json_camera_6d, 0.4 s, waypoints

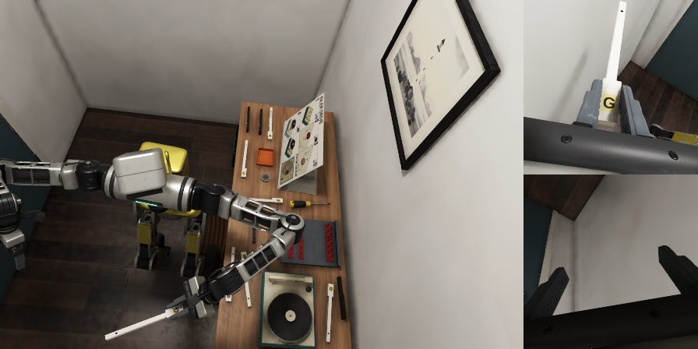R -777 242 1029, -31 76 57, 76 56 -33, 110. L -261 404 982, -83 50 24, -37 -82 44, 22. Base. Camera 1404, 11 -51 -85
{"right": {"position": [-0.777, 0.242, 1.029], "rotation": [0.572, -0.323, 0.754, 0.757, 0.561, -0.335], "gripper": 0.110}, "left": {"position": [-0.261, 0.404, 0.982], "rotation": [-0.420, -0.277, -0.864, -0.368, -0.818, 0.441], "gripper": 0.022}, "base": [0.000, 0.000, 0.000]}

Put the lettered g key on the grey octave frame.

{"right": {"position": [-0.777, 0.241, 1.029], "rotation": [0.572, -0.322, 0.755, 0.757, 0.560, -0.336], "gripper": 0.110}, "left": {"position": [-0.261, 0.402, 0.982], "rotation": [-0.418, -0.280, -0.865, -0.369, -0.817, 0.443], "gripper": 0.000}, "base": [-0.001, 0.000, 0.045]}
